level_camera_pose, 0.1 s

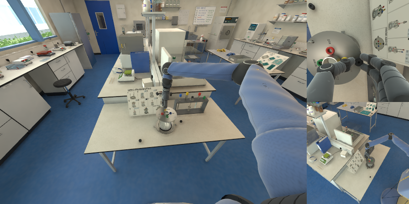R 105 645 705, 0 100 0, 5 0 100, 12, tips 0 -18 176, 15 15 178, -15 17 178. Base. Camera 1646, 0 65 76, 100 0 0
R526661426500600500505500600012t500500500i500500500m500500500 B500500500

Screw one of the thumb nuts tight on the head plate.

R526661426500600500503500600000t500508497i500493497m500493497
